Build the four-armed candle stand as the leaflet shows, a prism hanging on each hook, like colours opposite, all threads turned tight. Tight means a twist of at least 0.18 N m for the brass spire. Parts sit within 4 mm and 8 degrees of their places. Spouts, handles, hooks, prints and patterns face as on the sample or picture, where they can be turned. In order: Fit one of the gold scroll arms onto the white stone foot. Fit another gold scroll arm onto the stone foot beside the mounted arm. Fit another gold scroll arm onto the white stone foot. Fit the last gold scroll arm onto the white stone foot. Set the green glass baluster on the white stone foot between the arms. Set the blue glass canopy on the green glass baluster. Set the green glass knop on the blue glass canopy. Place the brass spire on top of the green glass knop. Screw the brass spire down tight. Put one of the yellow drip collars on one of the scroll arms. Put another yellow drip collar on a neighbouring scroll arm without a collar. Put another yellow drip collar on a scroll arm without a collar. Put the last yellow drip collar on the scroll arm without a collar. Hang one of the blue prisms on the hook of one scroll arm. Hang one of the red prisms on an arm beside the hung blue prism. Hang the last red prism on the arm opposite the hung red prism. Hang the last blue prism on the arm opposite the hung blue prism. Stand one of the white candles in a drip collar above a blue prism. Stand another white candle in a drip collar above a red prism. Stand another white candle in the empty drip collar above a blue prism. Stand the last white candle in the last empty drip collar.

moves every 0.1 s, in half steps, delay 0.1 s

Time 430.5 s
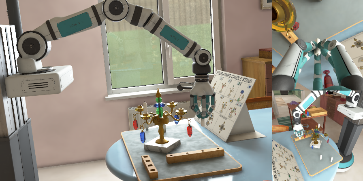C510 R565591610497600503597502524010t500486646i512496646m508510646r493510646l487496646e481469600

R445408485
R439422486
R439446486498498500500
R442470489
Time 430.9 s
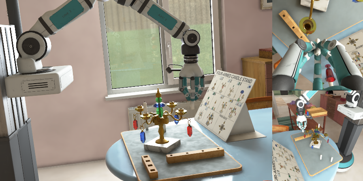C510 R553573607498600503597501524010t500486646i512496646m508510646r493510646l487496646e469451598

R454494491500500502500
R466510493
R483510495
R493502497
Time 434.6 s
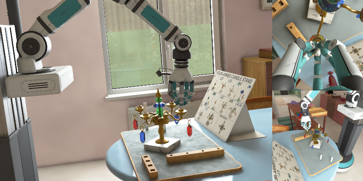C510 R544580606492600505597506525012t500485646i513496645m507511646r491511646l485496646e470452597

Rt500497499i503499500m502502499r499502499l498499499
R494494499t500498500i502499501m502501500l499499500
R498468498t500498500i502499500m502502500r499502500l498498500
R502446498r500502500
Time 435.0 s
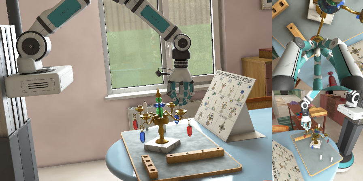C510 R543579607492600505597507525017t500483645i515495645m509512645r490514645l484495645e469450597

R502442500r500501500
R499450506t500499501i502500501m501502501
R494464525t500498501i503499501m502502501r499501501l499500501
R490476548500500498500m502502501l498500501
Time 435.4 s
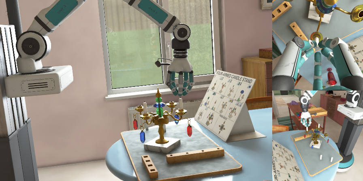C510 R544567608492600505597506525020t500482646i516494645m510514645r490515645l483494645e465446598

R481492572m501502501r499501501
R478506589497498496500i501500501
R477520597t500499500
R475528597499500496500r499501500
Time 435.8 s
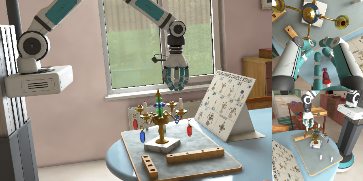C510 R541566622494600503597505525023t500480646i519494646m512516646r489516646l481494646e463445604

R475534593499500496500
R474540591
R476546589499500496500
R477550585
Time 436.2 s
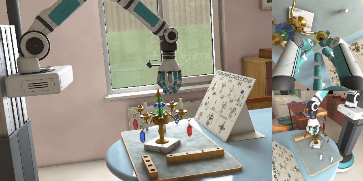C510 R536575646496600502597503525025t500480646i519494647m512516647r488517646l481494646e463450618

R479556582499498496500
R480564576
R481572570500500498500
R486578561500500498500
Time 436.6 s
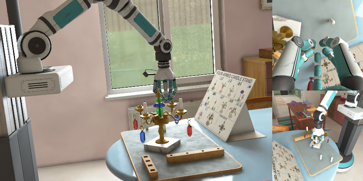C510 R532587662498600500596502526025t500480646i519494647m512516647r488517646l481494646e465456626

R486580553
R489574544502500498500
R492560536
R492544526
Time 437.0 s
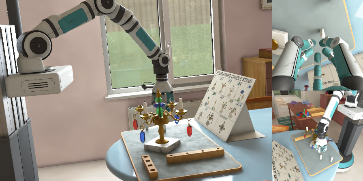C510 R530604675499600500597501526025t500480646i519494647m512516647r488517646l481494646e469470636

R496522513
hold
hold
hold
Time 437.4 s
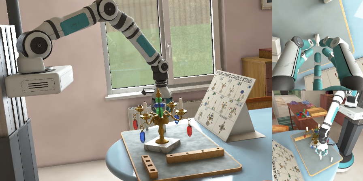C510 R529611679500600500597500526025t500480646i519494647m512516647r488517646l481494646e470475638

hold
R497522496500498498500
R497544496
R498546498
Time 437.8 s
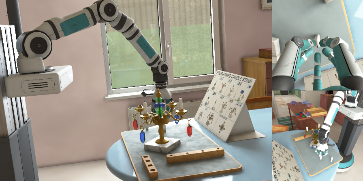C510 R529614678500600500596500527025t500480646i519494647m512516647r488517646l481494646e470476639

R500534498
R498518498
R498504498
hold
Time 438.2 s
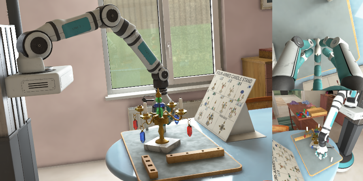C510 R529621679500600500596500527025t500480646i519494647m512516647r488517646l481494646e472482640

hold
Rt500503500i496501500m498497500r501498500l503501500
Rt500504500i495502500m497496500r502496500l504501500
Rt500504500i495502500m497496500l505501500
Rt500505500i494502500m497496500r503496500l505501500
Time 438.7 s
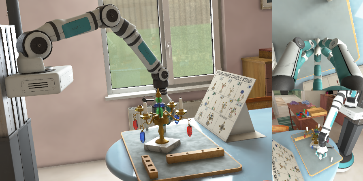C510 R529621679500600500596500527018t500483646i515495647m509513647r489514646l484495647e472482640

Rt500504500i494502500m497496500r503496500l505501500
Rt500505500i494502499m497495500r503496500l505502500
Rt500501500i497501498m499498499r501499499l502501499
Rt500504497i492502495m496494495r504495496l507502495
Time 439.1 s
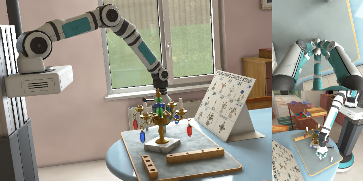C510 R529620679500600500596500527012t500486647i512496648m508511648r491512647l486496648e472482640

Rt500507495i488504492m493490492r506492493l511503492
Rt500508495i486505492m492489492r508490493l513504492
R500488498r507491494
R499470496i487504492
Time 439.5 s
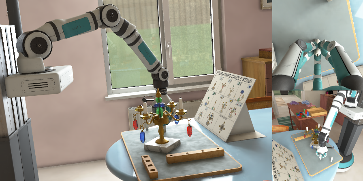C510 R529621679500600500596500527010t500487646i512496647m507511646r492511646l487496646e472482640

R500448490
R503426479
R505414467502502500500
R509410458
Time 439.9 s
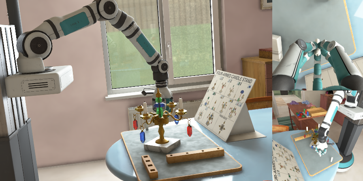C510 R530606675501600501596499526010t500487646i511496647m507511646r491511646l487496646e469470635

R512410451
R512412449
R512412449
R514412447
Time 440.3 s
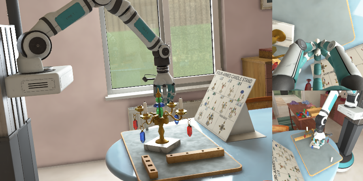C510 R533589665501600501597499526010t500487646i511496647m507511646r491511646l487496646e466459629

R513420445498498500500
R513432443496498503500
R516448447496498503500
R514468449496496503500
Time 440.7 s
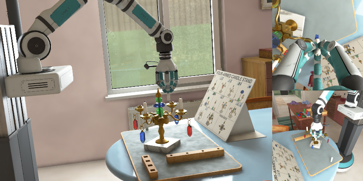C510 R536572652500600500596500527010t500487646i511496647m507511646r491511646l487496646e461448619

R511490456494496503500
R507508466494498503500
R503512479
R500506490
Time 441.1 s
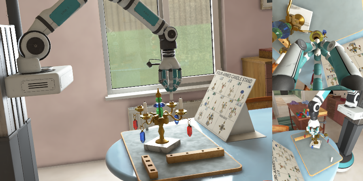C510 R538572645498600497596503529010t500487646i511496647m507511646r491511646l487496646e463449617

hold
hold
R496500499502500500500
R494504499504500497500
R494506499
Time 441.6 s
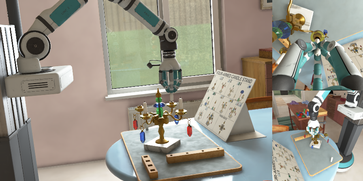C510 R538573645498600497596503529010t500487646i511496647m507511646r491511646l487496646e463449617

R496508499
R498514500498500500500
R500518500496500503500
R500522500
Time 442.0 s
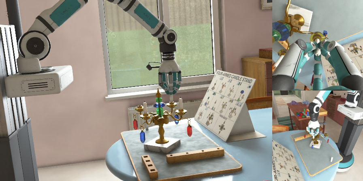C510 R538575645499600498596502529010t500487646i511496647m507511646r491511646l487496646e464449617

R497528496
R495532495
R493536495
R493532495
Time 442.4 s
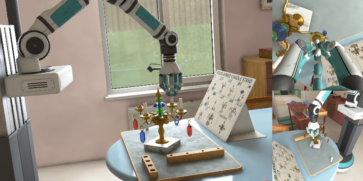C510 R539577646499600497596502529010t500488645i511497646m507510646r492511646l487496646e465452618

hold
hold
R493534493499500504500t500510495i483505490m490486490r510487491l516505491
R493540495497500505500t500511494i481506488m490485489r510486490l517506490
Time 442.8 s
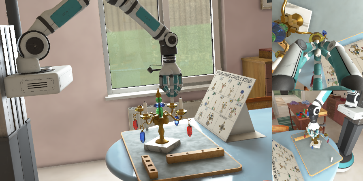C510 R539578646499600497596502529010t500488645i511497646m507511646r492511646l488496646e466452618

R495542495497500505500
R495540495497500505500m489485489
hold
R493532493
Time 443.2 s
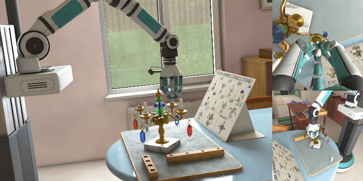C510 R539581646497600495596504529009t500488645i511497646m507510646r492510645l488496645e467455619

hold
hold
hold
R491530491t500510494i482505489m490485489
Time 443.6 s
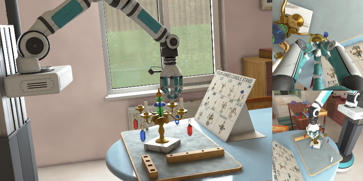C510 R539580646497600495596504529009t500488645i511497646m507510646r492510645l488496645e467455619

R488514488t500505497i491503495m495493495r505494496l508503496
R485498484t500499500i499500500m500499500r500499500l501500500
R490498487i501500500m500501500r500501500l500500499
R492500491m500500499l499500500
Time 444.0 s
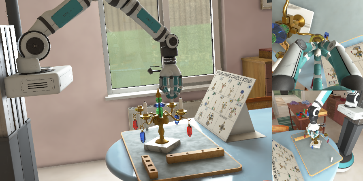C510 R538579645496600494595505529012t500487645i512497647m508512647r491512646l487496646e466453618

Rt500499499i500499499m500500499r499500499l499499499
Rt500498500i501499500l499499500
Rt500497500i503498500m501502500r498502500l497499500
Ri503498499r497502499l498499500
